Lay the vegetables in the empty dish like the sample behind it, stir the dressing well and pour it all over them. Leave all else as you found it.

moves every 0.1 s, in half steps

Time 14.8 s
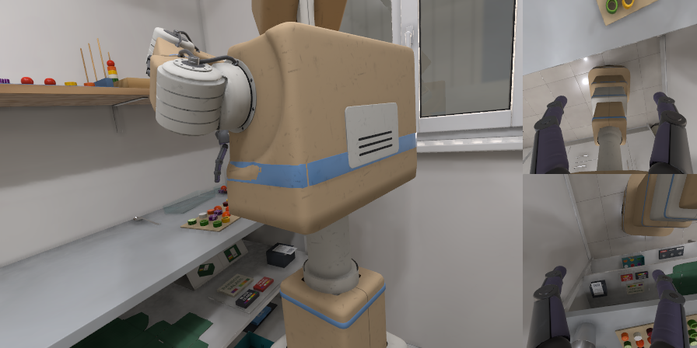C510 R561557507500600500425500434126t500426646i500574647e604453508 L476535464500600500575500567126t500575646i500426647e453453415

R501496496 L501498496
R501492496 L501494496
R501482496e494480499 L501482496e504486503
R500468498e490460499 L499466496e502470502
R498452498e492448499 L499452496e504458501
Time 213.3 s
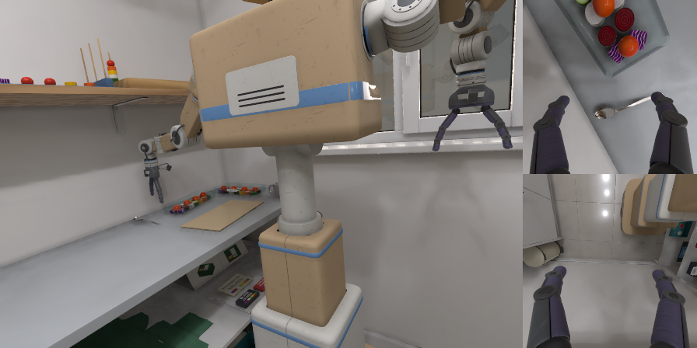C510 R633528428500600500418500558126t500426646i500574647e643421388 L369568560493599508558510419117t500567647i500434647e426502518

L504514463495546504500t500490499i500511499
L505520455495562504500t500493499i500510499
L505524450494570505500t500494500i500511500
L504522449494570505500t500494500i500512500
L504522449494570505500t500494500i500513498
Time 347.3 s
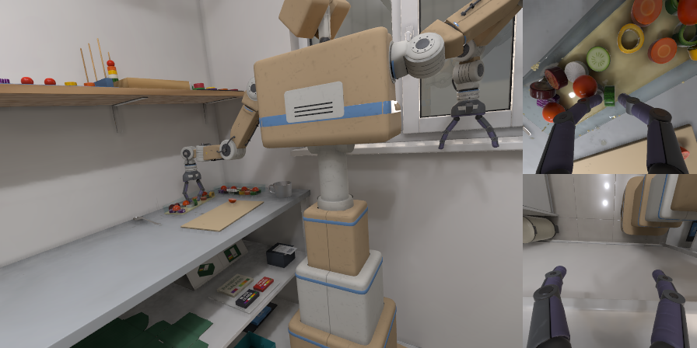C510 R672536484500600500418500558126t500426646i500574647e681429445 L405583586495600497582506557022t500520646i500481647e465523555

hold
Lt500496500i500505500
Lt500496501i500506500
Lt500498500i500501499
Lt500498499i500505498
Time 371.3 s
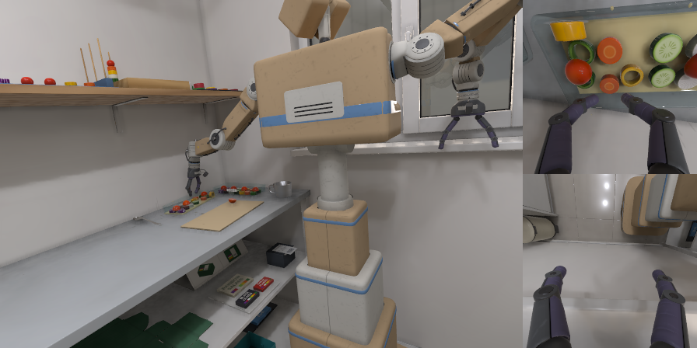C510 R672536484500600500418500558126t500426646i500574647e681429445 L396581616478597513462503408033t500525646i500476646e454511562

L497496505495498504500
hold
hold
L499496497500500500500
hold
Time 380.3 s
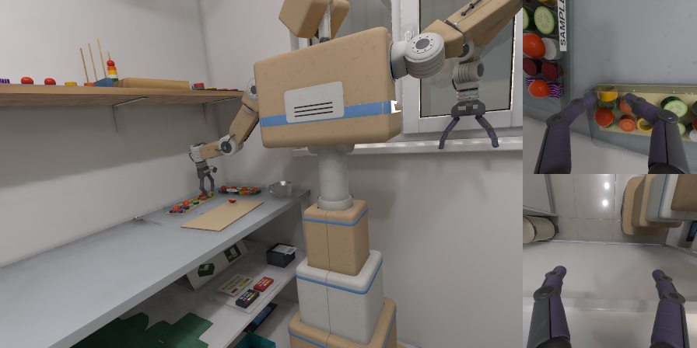C510 R672536484500600500418500558126t500426646i500574647e681429445 L419581614508598518463519409042t500530646i500471647e463518563

L499502497
L501506496504500498500
L501506496504500498500
L500506493
L497504491503500499500
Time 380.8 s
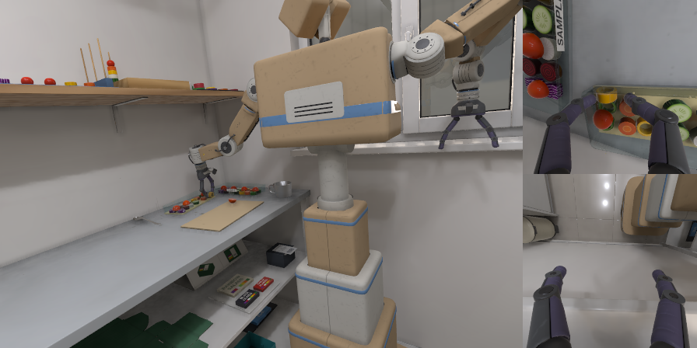C510 R672536484500600500418500558126t500426646i500574647e681429445 L419583614509597521463522410041t500530646i500471647e463518562

L496502488
L496500488
L496500488
L496498488
L498498489
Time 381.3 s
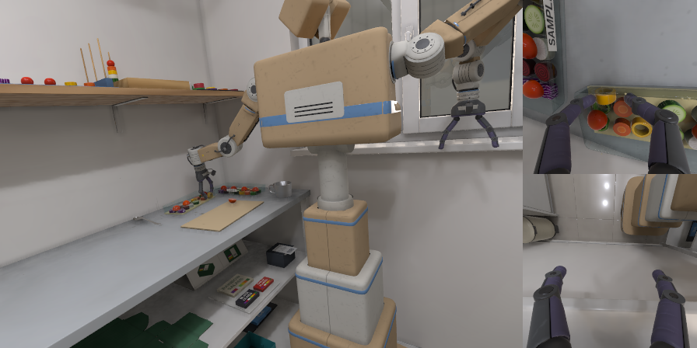C510 R672536484500600500418500558126t500426646i500574647e681429445 L418584611509597521463523410042t500530646i500471647e462519561

L498498492i500500499
hold
hold
L499496497i500501500
hold
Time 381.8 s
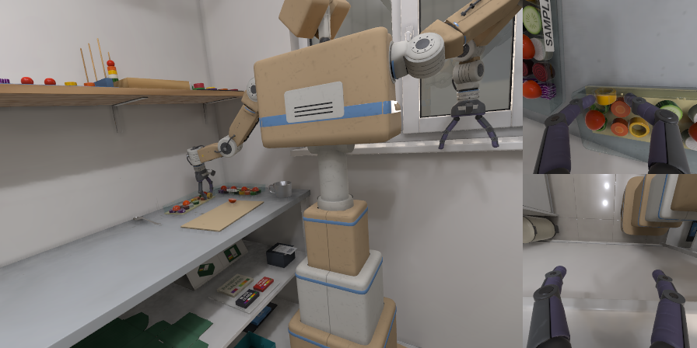C510 R672536484500600500418500558126t500426646i500574647e681429445 L417584610509597521463523410042t500530646i500471646e462519561

hold
hold
L499498497496500499500t500497500i500503500
L499498497490500500500t500495499i500505499
L499498497486500500500t500495499i500506499
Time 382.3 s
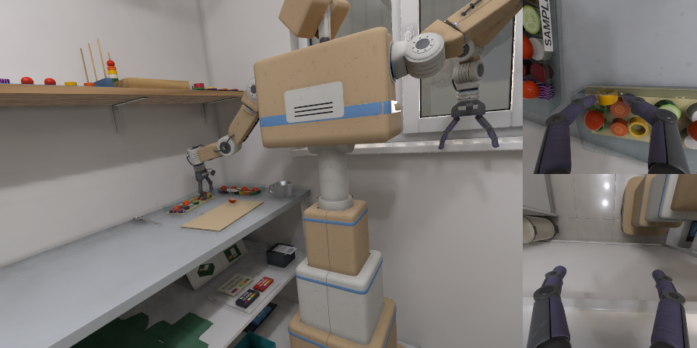C510 R672536484500600500418500558126t500426646i500574647e681429445 L417584610509598518463520409037t500527646i500473646e462518561

L499496497480500501500t500501500i500499501
L498496496477500501500
L498496496477500501500i500497501
L499498494483502500500
L499498494488502499500
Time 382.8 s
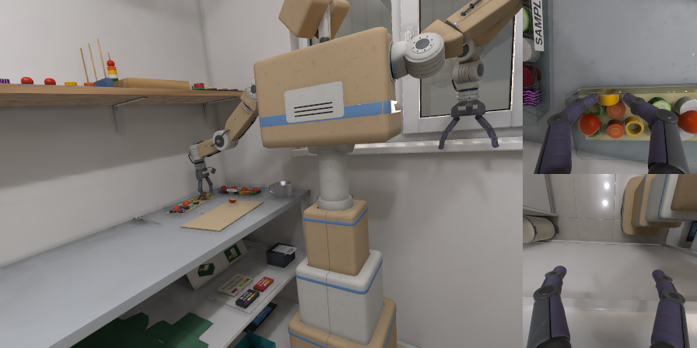C510 R672536484500600500418500558126t500426646i500574647e681429445 L417584610509600500463503407038t500528646i500473647e457512565

L499496497494500501500
hold
L502498497500500500500
hold
hold
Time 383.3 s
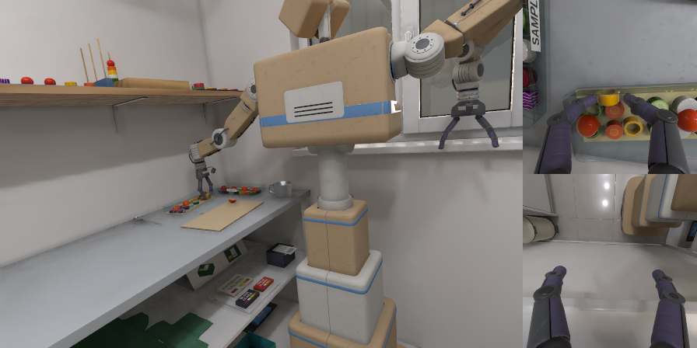C510 R672536484500600500418500558126t500426646i500574647e681429445 L417585609509600497463501407039t500528646i500472647e457510566

hold
L500496500t500495500i500506500
L502496501
L502496501t500495500i500506500
Lt500499500i500501500
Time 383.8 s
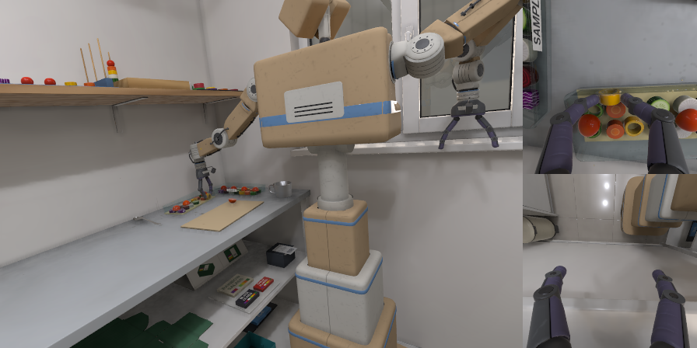C510 R672536484500600500418500558126t500426646i500574647e681429445 L417584610509600497463501407031t500524646i500477647e456510566

L501488498t500496499i500506498
L501480498501500503500i500507498
L499472494503500509500t500495499i500508498
L494472488508502520500i500507498
L488480479513502534500
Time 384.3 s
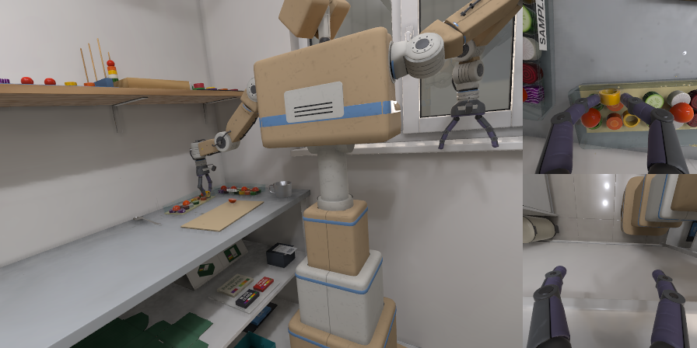C510 R672536484500600500418500558126t500426646i500574647e681429445 L416580609502600500462500407029t500523646i500478647e460515564

L485492473517500546500
L483498471519500550500
L484500474520502552500
L483500476521504554500
L484502477521504551500
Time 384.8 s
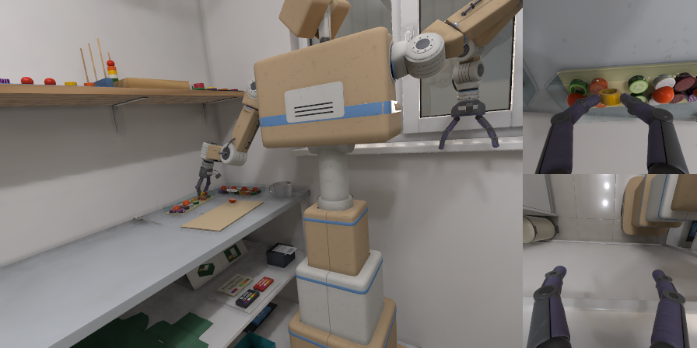C510 R672536484500600500418500558126t500426646i500574647e681429445 L410579604459590515462498408028t500523646i500478647e466528538

L489504480517502539500
L494504484513502526500
L494500491509502516500
L496498495
hold
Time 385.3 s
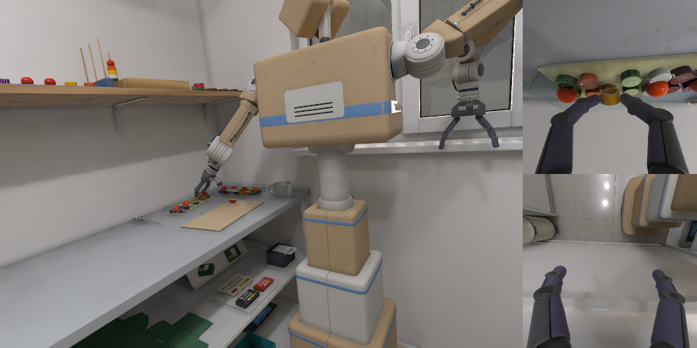C510 R672536484500600500418500558126t500426646i500574647e681429445 L408580601441577524461498408028t500523646i500478647e456520522

hold
hold
hold
L498500499
hold
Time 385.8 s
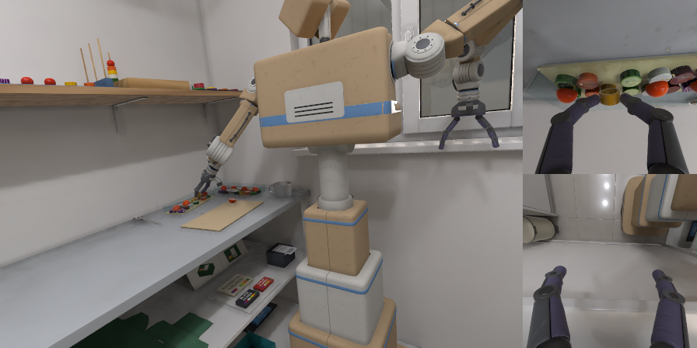C510 R672536484500600500418500558126t500426646i500574647e681429445 L408580601441577524461498408028t500523646i500478647e456520522

L498498499
hold
hold
L501502498
L501506498
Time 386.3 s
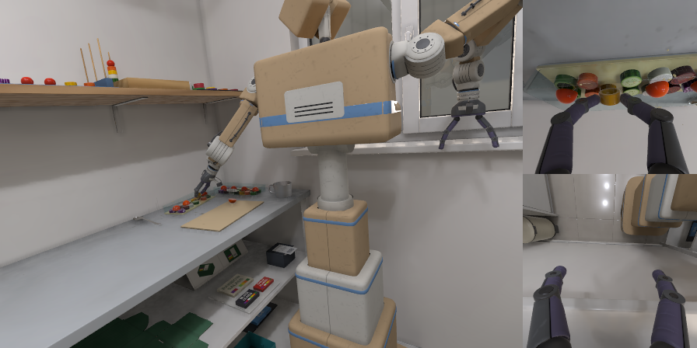C510 R672536484500600500418500558126t500426646i500574647e681429445 L408580601441577524461498408028t500523646i500478647e456520522

L498508499
L498508499
L498508499
L501508498
L501508498
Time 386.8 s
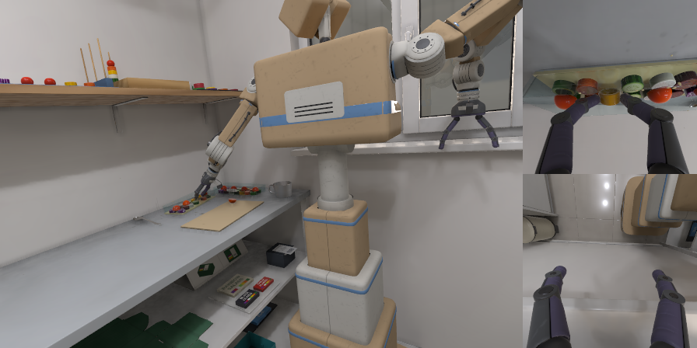C510 R672536484500600500418500558126t500426646i500574647e681429445 L408583601441577524461498408028t500523646i500478647e456520523

L501508498
hold
hold
L499500497
Li500503499
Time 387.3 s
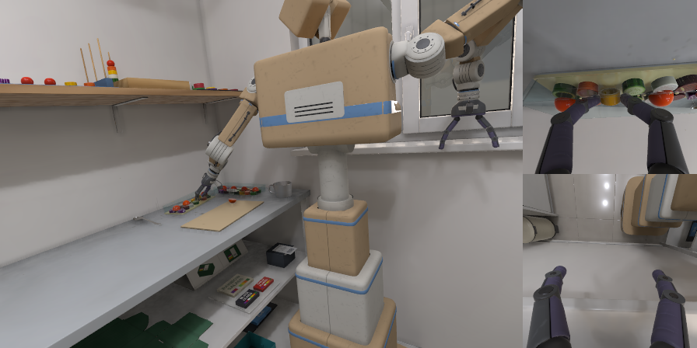C510 R672536484500600500418500558126t500426646i500574647e681429445 L408584601441577524461499408028t500523646i500478646e456520523

hold
hold
Lt500498499i500502500
L499498497t500501500i500501500
Lt500502500i500498500
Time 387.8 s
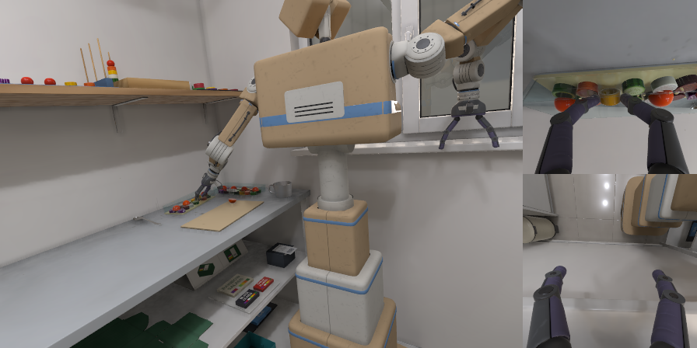C510 R672536484500600500418500558126t500426646i500574647e681429445 L408584601441577524461499408029t500524646i500478646e456520523

L499496497t500504500i500496500
L499490497
L498482499499500497500
L499478502499500484500
L498478503496502471500i500499500
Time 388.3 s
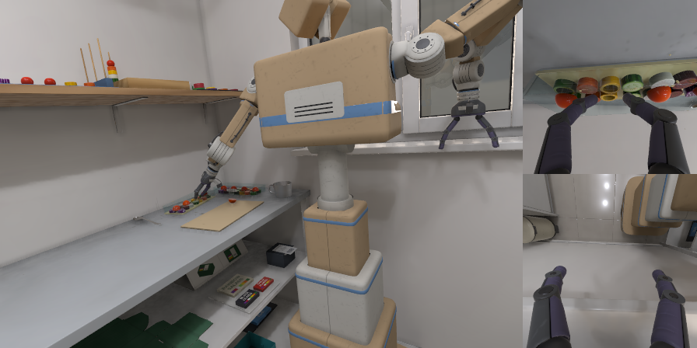C510 R672536484500600500418500558126t500426646i500574647e681429445 L408581602444580524460500408037t500528646i500474646e458522524

L496484499492502458500
L496488499491502450500
L497492501490502444500
L501492503492502445500
L502490504494502457500
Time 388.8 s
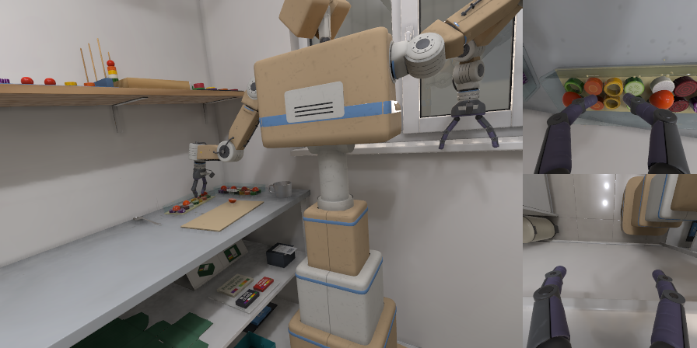C510 R672536484500600500418500558126t500426646i500574647e681429445 L408580602483597519461511409038t500528646i500473646e462523549

L502490501496502471500
L500492500497502483500
hold
L499494497498500499500
hold
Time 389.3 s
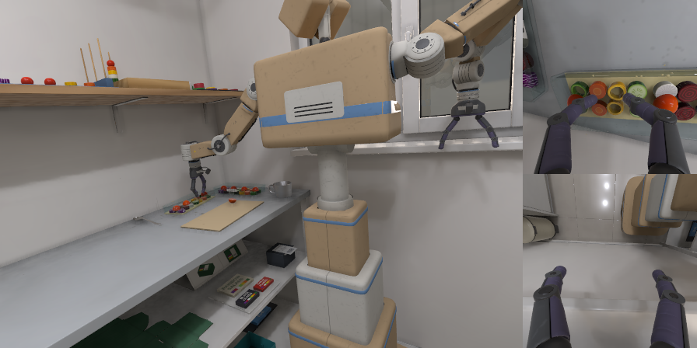C510 R672536484500600500418500558126t500426646i500574647e681429445 L409579602498599517461515409038t500528646i500473646e457517555

hold
hold
L501480498t500507500i500493500
L501462498e511498522
L499454497i500494500e516498530
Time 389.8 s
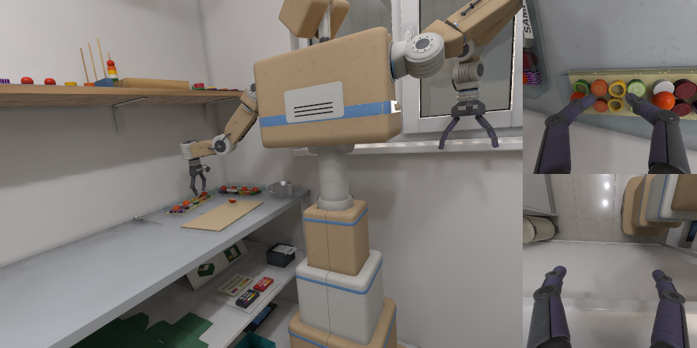C510 R672536484500600500418500558126t500426646i500574647e681429445 L409575602498599517462515409047t500533646i500469646e458516557

L499458497e517498531
L499472497
L499486497
hold
hold
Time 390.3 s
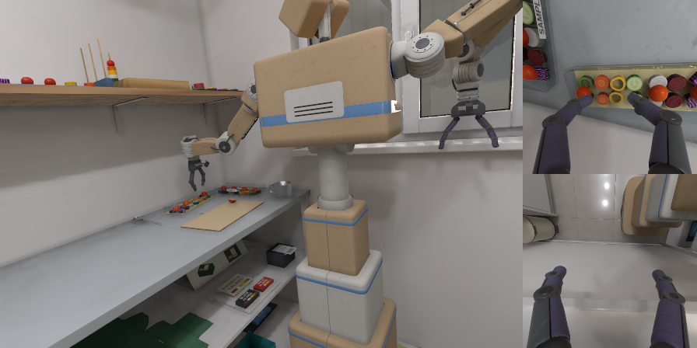C510 R672536484500600500418500558126t500426646i500574647e682429445 L409570602498599517462514409051t500534646i500466646e460516562

hold
hold
L502496497
L504496498
hold
